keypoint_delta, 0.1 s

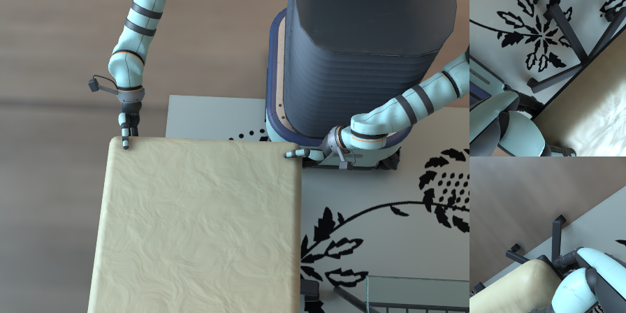R -270 1366 526, 2 9 -100, 0 100 9, 58, tips 12 6 105, 17 78 107, 3 75 106. L 106 1357 499, -99 14 0, -14 -99 1, 56, tips 19 -10 105, 17 -80 104, 5 -79 106. Camera 1807, -1 94 35, 100 1 0

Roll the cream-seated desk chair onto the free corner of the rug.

R499499520503518500503489500t504538490i500484501m500486498 L500494512503516509499486509t497468492i500531497m499520497
